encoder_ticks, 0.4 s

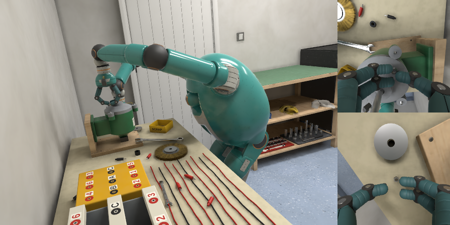R joints 128 61 -105 102 104 -68 -5, 516 -153 828, -1 -1 -100, 39 92 -1, 18, tips 0 -18 130, 12 17 130, -12 17 130. L joints 138 43 -88 70 -66 95 46, 570 50 1016, 0 1 -100, 99 -17 0, 2, tips 0 11 130, 12 -10 131, -12 -6 129. Torso joints 377. Base. Camera 577 1176 1282, -23 -93 -29, -96 27 -12
3502,2742,849,3204,3237,1273,1986,18,0,-18,130,12,17,130,-12,17,130,3614,2542,1045,2843,1294,3127,2569,2,0,11,130,12,-10,131,-12,-6,129,377,0,0,2048

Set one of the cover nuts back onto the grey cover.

3502,2742,849,3203,3237,1273,1986,18,0,-18,130,12,17,130,-12,17,130,3610,2548,1044,2845,1293,3126,2568,0,0,9,128,12,-5,129,-12,-6,129,377,0,0,2048
